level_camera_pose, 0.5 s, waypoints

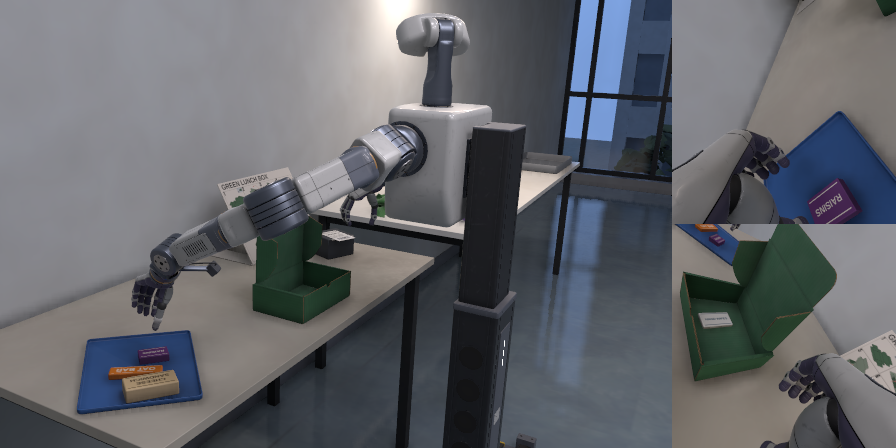R 92 528 1991, -1 100 0, -98 -1 -18, 57, tips 15 11 124, 21 83 125, 4 83 125, -13 84 122, -27 85 109. L -408 624 1424, -24 97 -5, 38 5 -92, 57, tips 16 -11 125, 21 -82 126, 4 -83 125, -12 -83 122, -28 -85 109. Base. Camera 1509, 1 26 97, 100 -3 0
R523632748499600500402499482057t500500500i500500500m500500500r500500500l500500500 L398656606476597495538505408057t500500500i500500500m500500500r500500500l500500500 B500500500

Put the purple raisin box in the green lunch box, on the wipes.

Ri500499500r500499500 L399677604476597496537505407062t499503500i500497500m500498500r500497500l500497500
